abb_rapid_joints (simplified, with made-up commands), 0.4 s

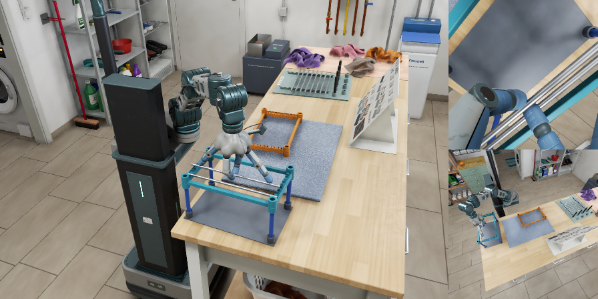R joints 123 12 37 47 -1 96 50, -358 -471 1075, 0 0 -100, -100 7 0, 2, tips 0 -8 156, 117 0 144, 0 14 156, -116 0 145. Torso joints 572. Base. Camera -1282 -835 1812, 77 33 -55, 37 -93 -4
MoveAbsJ [122.8,12.0,37.0,47.1,-0.7,96.2,49.9], v10, fine, tool0;
g_MoveTo 2.2;
Set_thumb [0.0,-7.7,156.4];
Set_index [116.8,0.0,144.2];
Set_middle [0.0,13.6,156.1];
Set_ring [-116.1,0.0,145.0];
Set_torso [572.4];
Set_base [0.0,0.0,0.0];

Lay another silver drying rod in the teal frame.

MoveAbsJ [121.4,13.6,35.7,51.9,-1.8,92.6,50.8], v50, fine, tool0;
g_MoveTo 0.0;
Set_thumb [0.0,2.7,150.7];
Set_index [110.2,0.0,148.8];
Set_middle [0.0,-10.4,140.2];
Set_ring [-109.1,0.0,149.9];
